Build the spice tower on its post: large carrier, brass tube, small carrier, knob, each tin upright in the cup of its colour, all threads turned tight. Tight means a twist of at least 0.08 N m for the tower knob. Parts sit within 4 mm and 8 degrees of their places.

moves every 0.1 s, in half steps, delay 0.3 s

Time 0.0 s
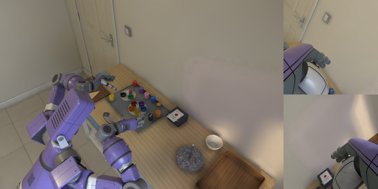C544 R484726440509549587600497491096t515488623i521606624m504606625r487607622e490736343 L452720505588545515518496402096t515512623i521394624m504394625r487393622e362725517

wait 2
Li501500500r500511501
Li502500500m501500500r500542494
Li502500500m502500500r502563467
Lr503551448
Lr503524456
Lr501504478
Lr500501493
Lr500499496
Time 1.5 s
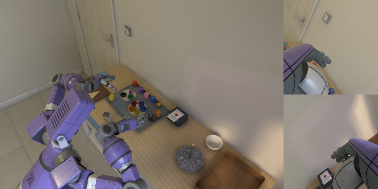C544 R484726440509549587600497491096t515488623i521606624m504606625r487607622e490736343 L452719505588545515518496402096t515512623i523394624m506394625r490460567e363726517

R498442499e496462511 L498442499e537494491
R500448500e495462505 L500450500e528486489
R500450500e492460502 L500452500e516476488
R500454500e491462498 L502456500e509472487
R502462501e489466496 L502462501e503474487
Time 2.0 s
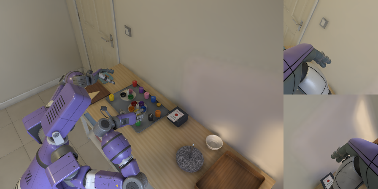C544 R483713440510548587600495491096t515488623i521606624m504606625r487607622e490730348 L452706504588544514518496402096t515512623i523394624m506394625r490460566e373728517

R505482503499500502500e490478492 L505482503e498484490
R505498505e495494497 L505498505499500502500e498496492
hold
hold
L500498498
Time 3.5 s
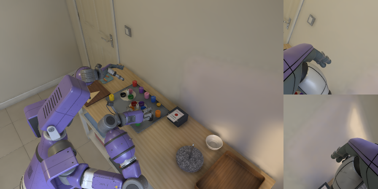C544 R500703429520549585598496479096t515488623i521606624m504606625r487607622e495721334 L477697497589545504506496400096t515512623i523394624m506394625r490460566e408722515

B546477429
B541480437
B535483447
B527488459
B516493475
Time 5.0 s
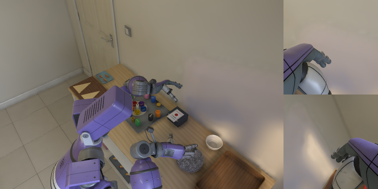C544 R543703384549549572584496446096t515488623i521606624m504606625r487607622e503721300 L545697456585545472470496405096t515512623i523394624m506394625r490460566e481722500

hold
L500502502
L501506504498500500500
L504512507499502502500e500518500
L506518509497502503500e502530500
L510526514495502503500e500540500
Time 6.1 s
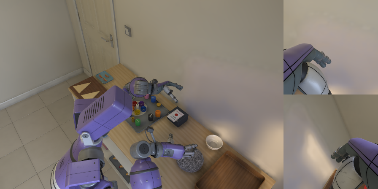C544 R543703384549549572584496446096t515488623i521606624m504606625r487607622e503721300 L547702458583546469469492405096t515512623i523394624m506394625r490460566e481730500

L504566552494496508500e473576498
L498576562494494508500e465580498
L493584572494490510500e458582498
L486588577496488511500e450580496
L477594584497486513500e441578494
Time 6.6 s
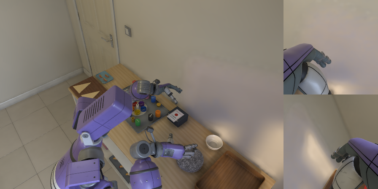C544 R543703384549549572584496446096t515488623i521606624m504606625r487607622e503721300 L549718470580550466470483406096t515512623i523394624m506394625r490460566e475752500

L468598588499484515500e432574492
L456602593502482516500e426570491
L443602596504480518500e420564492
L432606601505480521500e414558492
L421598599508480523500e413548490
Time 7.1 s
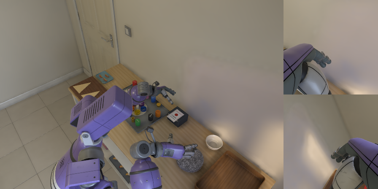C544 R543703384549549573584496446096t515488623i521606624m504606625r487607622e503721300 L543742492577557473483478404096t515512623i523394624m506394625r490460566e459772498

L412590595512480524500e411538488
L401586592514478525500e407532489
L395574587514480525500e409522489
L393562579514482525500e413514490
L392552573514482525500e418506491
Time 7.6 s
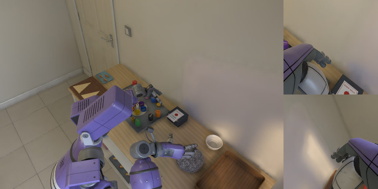C544 R543703384549549573584496446096t515488623i521606624m504606625r487607622e503721300 L526766515570570487501482402096t515512623i523394624m506394625r490460566e440783496

L398542564514484525500e426500493
L403532558514486525500
L411522550514488523500
L421514541511490520500
L434510534510492516500
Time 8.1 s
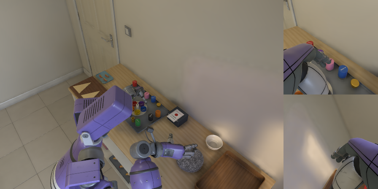C544 R543703384549549573584496446096t515488623i521606624m504606625r487607622e503721300 L495783538551585509520498402096t515512623i523394624m506394625r490460566e414786493

L447506527510494514500
L459504518507494511500
L476500510504496507500
L489500505
hold
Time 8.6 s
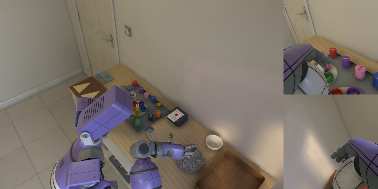C544 R543703384549549573584496446096t515488623i521606624m504606625r487607622e503721300 L478786547538591520526510404096t515512623i523394624m506394625r490460566e405784492

hold
L502504500i500502501
L509526502494500499500t500494501i500509501m500506500e501502498
L519552504489500496500t500489501i500514501m500512500e504508493
L524572505485500495500t500489501i501512500m500512500
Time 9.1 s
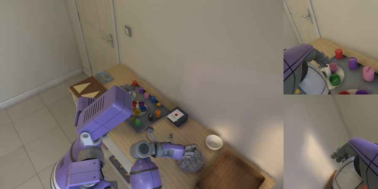C544 R543703384549549572584496446096t515488623i521606624m504606625r487607622e503721300 L474786548534591522527512405096t515512623i523394624m506394625r490460566e403784491

L525584502485500495500t500488500i501510500m500512500
L519578502489500496500t500487500i500511500m500512500
L510568500t500488500i500505500m500512500
L502540500t500494500i500504500m500505500
L500516500t500496500i500503500m500504500
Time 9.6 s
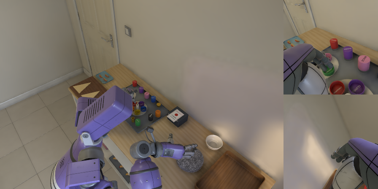C544 R543703384549549572584496446096t515488623i521606624m504606625r487607622e503721300 L479802549537592512528501404072t515497624i524412626m506409625r490460566e406788487

Lt500492500i500506500m500504500r500500499
L500500500t500499500i500501500m500502500r500500499
L500502500t500497500i500502500m500502500
L504514501i500502500m500502500r500500501
L511528502500500498500t500496500i500505500m500505500r500500501
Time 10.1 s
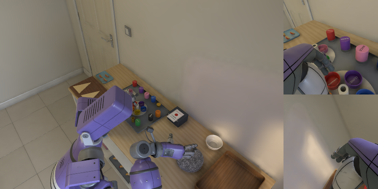C544 R543703384549549572584496446096t515488623i521606624m504606625r487607622e503721300 L480809549537592511528500404052t515487624i524419626m506419625r490460566e405789485

L515538503t500496500i500505500m500505500e505504497
L515540505t500496500i500505500m501505500
L514538505t500496500i500506500m501505500
L511532504t500496500i500506500m500505500
L509524502t500496500i500506500m500505500
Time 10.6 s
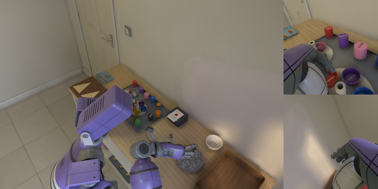C544 R543703384549549572584496446096t515488623i521606624m504606625r487607622e503721300 L482815549538592511528500404042t515482624i524425626m506425625r490460566e407790485

L507514502t500496500i500506500m500505500
L502508501t500496500i500506500m500505500
Lt500496500i500506500m500505500
Lt500495500i500506500m500505500
Lt500495500i500501500m500505500
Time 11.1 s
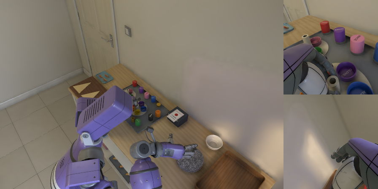C544 R543703384549549572584496446096t515488623i521606624m504606625r487607622e503721300 L485821550538592511528500404029t515477624i524433626m506432625r490460566e408791484

Lt500495500m500505500
Lt500499499i500502499m500501499
Lt500492498i499507498m500503498r500500499
Lt501487496i499509498m499506497r500500497
Lt501488497i499506498m500505498
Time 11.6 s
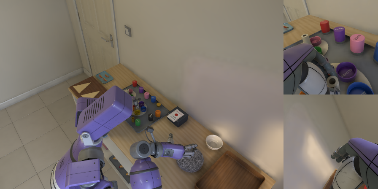C544 R543703384549549572584496446096t515488623i521606624m504606625r487607622e503721300 L485821550538592511528500404019t515472625i524438626m507438626r490460566e408791483

Lt501487497i499506498m500505498r500500497
Lr500500497
Lr500500497
Lr500500497
hold
L502494500t501487496i498507498r500499497
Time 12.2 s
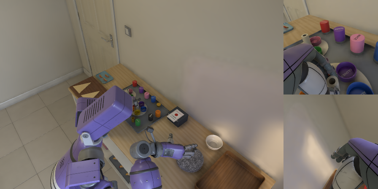C544 R543703384549549572584496446096t515488623i521606624m504606625r487607622e503721300 L485821550538592511528500404016t515471624i524440625m506439625r490460562e408791483

L501470498m499506498
L505442495500502500500t502486496r500499498
L517420477500510500500t502486496i499508498r500499498
L535416457500518500500t502485495i499509497m500507497e511482528
L552430434500526502500t502483495i498510497r500499499e517486527
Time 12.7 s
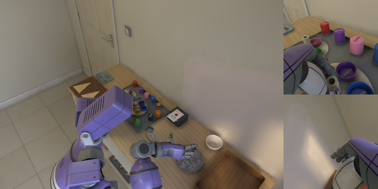C544 R543703384549549572584496446096t515488623i521606624m504606625r487607622e503721300 L485816550538592511527500404016t515470624i524440626m506439625r490459557e409791485

L562448423500530502500e526492521
L566460416500532500500e530496515
L570462413500534500500
L571464411500536500500
L570466413500536500500
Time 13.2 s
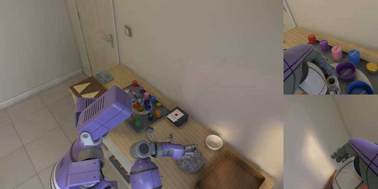C544 R543703384549549572584496446096t515488623i521606624m504606625r487607622e503721300 L498800533539592503506501400015t515470624i524440626m506439625r490457556e414788490

L568466414500534500500
L568466416500534500500
L572464413500536500500e566488511
L570464413500534500500
L570464413500534500500
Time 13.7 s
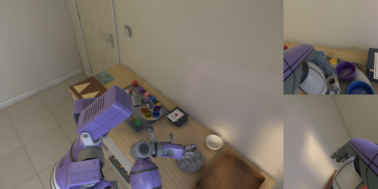C544 R543703384549549572584496446096t515488623i521606624m504606625r487607622e503721300 L516791510538592492475502403015t515470624i524440626m506439625r490457556e427787493

L571466411500536500500
L572464413500536500500
L570464413500534500500
L570464413500534500500t501484495
L570466413500534500500
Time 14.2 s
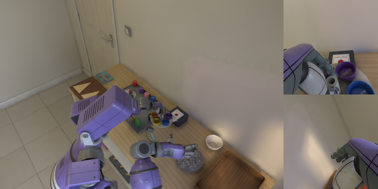C544 R543703384549549572584496446096t515488623i521606624m504606625r487607622e503721300 L534782488533593482447502415015t515470624i523440626m506439625r490457556e447784492

L565468419500532500500
L562468423500530500500
L554472434500526500500
L546476444500522498500
L525486467500514498500
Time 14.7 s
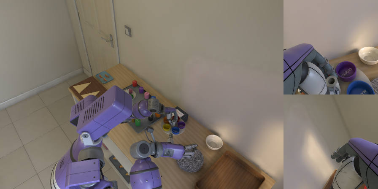C544 R543703384549549572584496446096t515488623i521606624m504606625r487607622e503721300 L551774466525593474425502434015t515470624i523440626m506439625r490457556e467779485

hold
hold
hold
hold
hold
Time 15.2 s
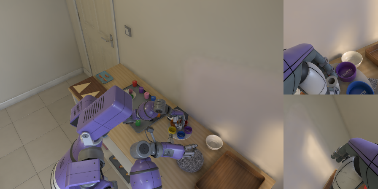C544 R543703384549549572584496446096t515488623i521606624m504606625r487607622e503721300 L557770458523593472418502442015t515470624i523440626m506439625r490457556e474776481

L516500480e514492490
L533502457e531488474
L548502435e543486457
L552502426e545486448
L551500428502498500500
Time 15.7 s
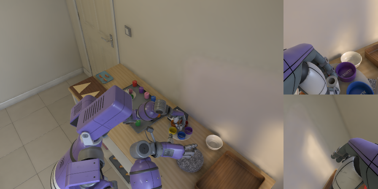C544 R543703384549549572584496446096t515488623i521606624m504606625r487607622e503721300 L559771456523593471418502442015t515470624i523440626m506439625r490457556e474776481

L548502433
L540500443e531478468
L532502455e523474486
L522506470e516478498
L512510483500500498500e507490502
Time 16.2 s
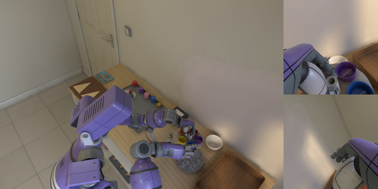C544 R543703384549549572584496446096t515488623i521606624m504606625r487607622e503721300 L572771437523593473419502442015t515470624i523440626m506439625r490457556e487770467

L504516493e499500504
L501514498
L500516500
L500520500
L500530500
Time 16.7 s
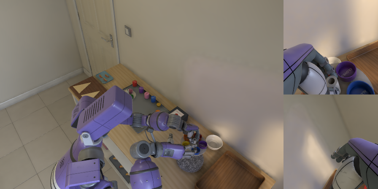C544 R543703384549549572584496446096t515488623i521606624m504606625r487607622e503721300 L576774433523593473419503442015t515470624i523440626m506439625r490457556e489767467

L500544500
L500562500
L500574500
L500578500
L500582500
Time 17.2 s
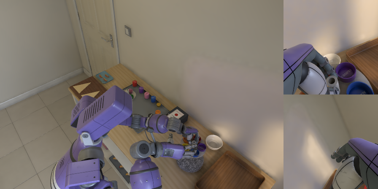C544 R543703384549549572584496446096t515488623i521606624m504606625r487607622e503721300 L576782433523593473419503442015t515470624i523440626m506439625r490457556e486771467

L500580500e477524499
L500576500e482520500
L500564500
L500556500
L500542500
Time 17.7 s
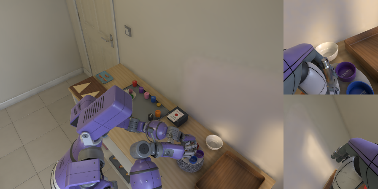C544 R543703384549549572584496446096t515488623i521606624m504606625r487607622e503721300 L575804433523593473419503442015t515470624i523440626m506439625r490457556e479779466

L500536500
L500520500
hold
hold
L500502498t501488497i499508497m500505498
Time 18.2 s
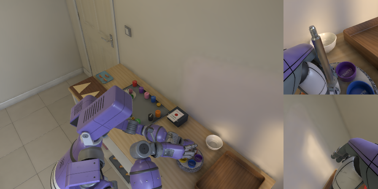C544 R543703384549549572584496446096t515488623i521606624m504606625r487607622e503721300 L576814433523593472419503442015t515470624i523440626m506440625r490457556e477782465

L498502499t500496499i500503499m500502499
Lt500501500i500499500m500499500
Lt500501500i499499500m500499500
Lt500502500i499498500m500498500
Lt500502500i499498500m500498500
L500496500t500502500i500498500m500498500
L497472503t500507500i500489499m500492500r500501503
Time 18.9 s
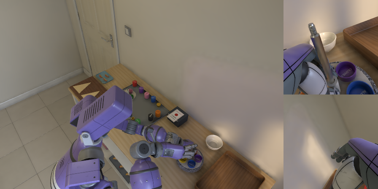C544 R543703384549549572584496446096t515488623i521606624m504606625r487607622e503721300 L575815433523593473419503442019t515472624i524438626m506438625r490457556e476782465

L492442510t500512500i500485499m500487500r500502506
L482416521500498500500t500516500i500483499m500483500r500503507
L473410533500494500500t500518500i500484500m500482500r500501506e503480536
L455424554500488500500t500514500i500487500m500486500r500500504
L442452574500482500500t500507500
L430480587498478500500
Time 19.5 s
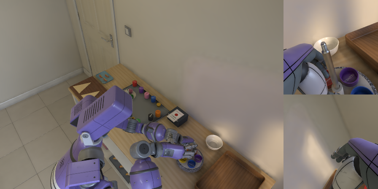C544 R543703384549549573584496446096t515488623i521606624m504606625r487607622e503721300 L573805434524593473419503441045t515484624i523423625m506424625r490460561e477781468

L427494591500476500500r500500501
L423502592500474500500
L425504592500474500500e429508556
L425504592500474500500e427502557
L427506591500476500500e424498551
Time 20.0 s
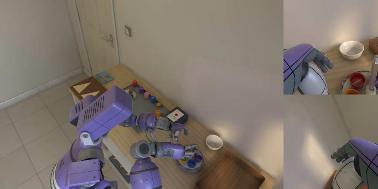C544 R543703384549549573584496446096t515488623i521606624m504606625r487607622e503721300 L559793453529593476429503429071t515497624i523410625m506410625r490460565e467782481

L425504592500474500500e421494548
L429504589500474498500
L427504590500474500500
L427504590498476500500
L427502590498476500500
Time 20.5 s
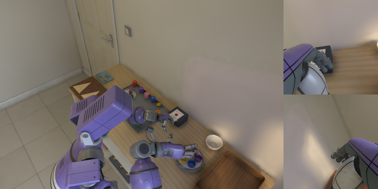C544 R543703384549549573584496446096t515488623i521606624m504606625r487607622e503721300 L538794479535592484449504414071t515496624i523410625m506410625r490460566e444782496

L427504590500474500500e417472532
L427504590502474500500
L427504591500474500500
L429502589500476498500
L425504592500474498500
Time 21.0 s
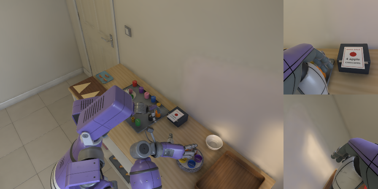C544 R543703384549549573584496446096t515488623i521606624m504606625r487607622e503721300 L519795502538592491469503405071t515496624i523410625m506410625r490460566e422776504

L426504588500474500500
L427504590500474500500
L427504590500474500500e449498483
L429504589500474500500e457496484
L427502590500474500500e463498482
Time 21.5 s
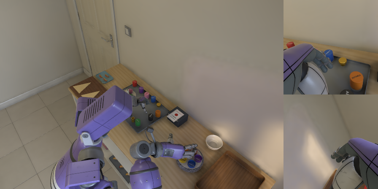C544 R543703384549549573584496446096t515488623i521606624m504606625r487607622e503721300 L503795523541591498488503401071t515496624i523410625m506410625r490460566e407773503

L429502589501474498500e469500483
L427506590500474500500
L431502589500474500500
L429502589500474500500
L429504589501474498500e489494498
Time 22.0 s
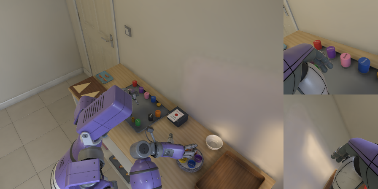C544 R543703384549549573584496446096t515488623i521606624m504606625r487607622e503721300 L484796546541591506511502401071t515496624i523410625m506410625r490460566e396773499

L429504589501476498500
L427502590500474500500
L427502591500474500500
L429502591500474500500
L429504589500474500500e511482522
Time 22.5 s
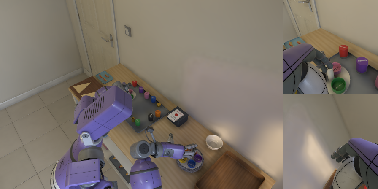C544 R543703384549549573584496446096t515488623i521606624m504606625r487607622e503721300 L466797569540590515532501405071t515496624i523410625m506410625r490460566e393772498

L431502589502474500500e514478525
L432502586502476500500e519476526
L437500581500478498500
L443502573500480500500
L451502563500482500500
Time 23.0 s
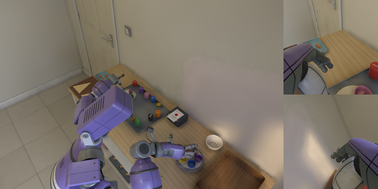C544 R543703384549549572584496446096t515488623i521606624m504606625r487607622e503721300 L447798593536590523553500415071t515496624i523410625m506410625r490460566e395768502

L470500538502488501500
hold
hold
L501500498500500500500
hold
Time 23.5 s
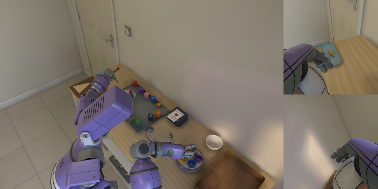C544 R543703384549549572584496446096t515488623i521606624m504606625r487607622e503721300 L433798610533590528566499425071t515496624i523410625m506410625r490460566e401762509

B499501499
B496505491
B490512476
B483521460
L497502505 B478529447
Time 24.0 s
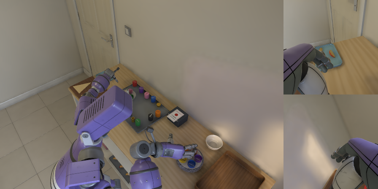C544 R543703383549549572584496445096t515488623i521606624m504606625r487607622e502721300 L434798610533590528565500424071t515496624i523410625m506410625r490460566e401763509

B476532442
B476532442
B479527450
B484521462
B491511479
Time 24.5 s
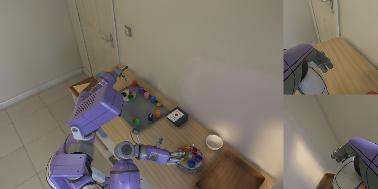C544 R528703376560549564574496433096t515488623i521606624m504606625r487607622e479721299 L457798616537590523553499415071t515496624i523410625m506410625r490460566e408762520

hold
hold
hold
hold
hold
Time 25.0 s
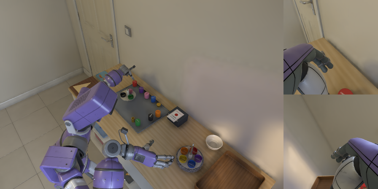C544 R519703373566549557567496426096t515488623i521606624m504606625r487607622e459721301 L471798619539590519545499411071t515496624i523410625m506410625r490460566e414762529

hold
hold
hold
hold
L500504500
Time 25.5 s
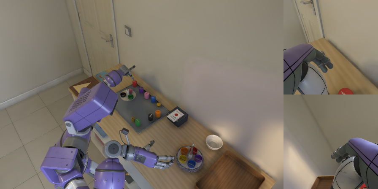C544 R519703372566549558567496426096t515488623i521606624m504606625r487607622e459721301 L471798618539590519545499411071t515496624i523410625m506410625r490460566e414762529

L504518501
L508536500502502500500
L508548500
L504548499
L500530500
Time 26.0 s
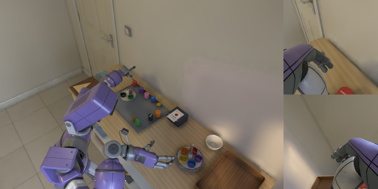C544 R519703372566549558567496426096t515488623i521606624m504606625r487607622e459721301 L471800618539590519545500410071t515496624i523410625m506410625r490460566e414763529

hold
hold
hold
L506514501t500495500i500506500m500505500
L511528504
L516538506t500495500m500505500
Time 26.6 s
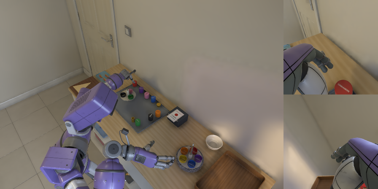C544 R519703372566549558567496426096t515488623i521606624m504606625r487607622e459721301 L472808618540590519544500410071t515496624i523410625m506410625r490460566e416765527

L516538506t500495500i500505500m500505500
L515538505i500505500m500505500
L514530505t500496500i500505500m500505500
L512522505t500496500i500505500m501505500
L507514504t500496500i500505500m501505500
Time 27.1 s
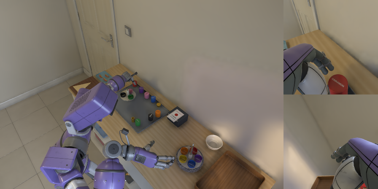C544 R519703372566549558567496426096t515488623i521606624m504606625r487607622e459721301 L475817620539590519544500410056t515489624i523418625m506418625r490460566e422766527

L502508501t500496500i500505500m500505500
Lt500496500i500505500m500505500
L500500500498498500500t500496500i500505500m500505500
Lt500496500i500505500m500505500
L502500500500500500500t500496500i500505500m500505500
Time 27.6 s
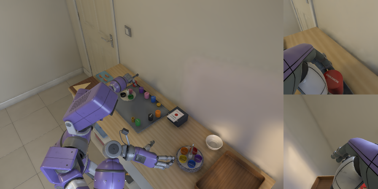C544 R519703372566549558567496426096t515488623i521606624m504606625r487607622e459721301 L477820620539590520544500410044t515484624i523425625m506425625r490460566e426766527

Lt500499500i501500500m500501500
Lt501494499i500501499m500502499r500500499
Lt501488498i499504499m500504498r500500497
Lt501486498i499506499m500506498
Lr500500497
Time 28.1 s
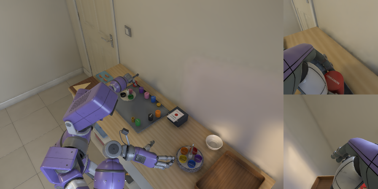C544 R519703372566549558567496426096t515488623i521606624m504606625r487607622e459721301 L477820620539590519544500410039t515483625i524429626m506429626r490460566e426766527

L500496500t501487498i499507499m500507498r500500497
L500472500
L500444498r500500497
L506416490500504500500
L513406478500508500500r500499497e464480511
